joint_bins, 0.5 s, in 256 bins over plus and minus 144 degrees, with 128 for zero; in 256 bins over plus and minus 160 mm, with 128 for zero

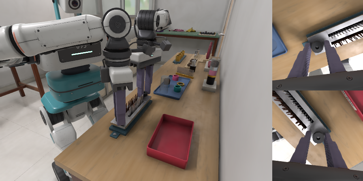R joints 104 18 -87 74 -79 100 -4, 517 -81 48, 0 0 -100, 88 -48 0, 33. L joints 115 24 -100 91 -67 90 69, 459 87 49, 0 0 -100, 7 -100 0, 33. Torso joints 205. Base. Camera 813 -307 326, -63 63 -45, 70 72 2

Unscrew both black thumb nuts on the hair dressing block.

130 128 125 128 130 126 185 65 124 128 134 128 124 132 72 66 129 128 128 128
